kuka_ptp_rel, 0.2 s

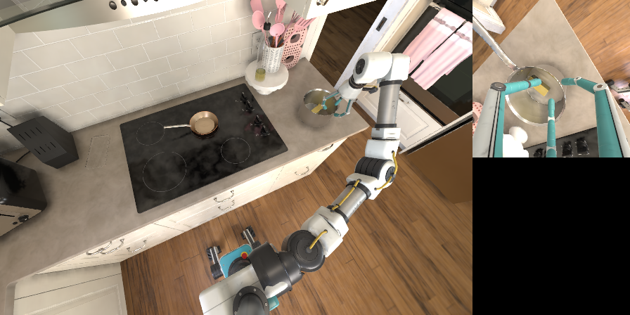R joints 96 79 -44 63 -119 113 40, 504 -717 133, 17 -17 -97, -38 90 -22, 50, tips 0 -31 199, 27 16 199, -27 16 199. Torso joints 230. Base. Camera 169 -39 821, 39 -19 -90, -43 -90 0

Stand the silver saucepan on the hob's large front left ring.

PTP_REL {A1 -4.14, A2 2.15, A3 -0.73, A4 1.89, A5 3.41, A6 -3.46, A7 2.19}
GRIP(47.7)
SET_thumb({thumb_x 0.0, thumb_y 2.5, thumb_z -0.1})
SET_index({index_x -2.3, index_y -1.2, index_z -0.1})
SET_middle({middle_x 2.4, middle_y -0.6, middle_z -0.1})
